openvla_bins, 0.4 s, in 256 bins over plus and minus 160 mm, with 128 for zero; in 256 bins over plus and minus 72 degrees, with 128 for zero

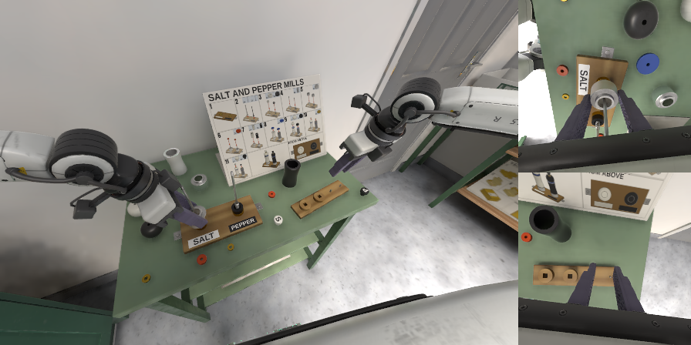R 249 -8 537, -12 46 88, 91 -30 28, 34. L -164 108 448, 26 50 83, -63 -56 54, 52. Base. Camera 469, 0 -69 -72

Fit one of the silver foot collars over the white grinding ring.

128 128 128 128 128 128 67 128 133 133 128 128 128 87 128 128 128
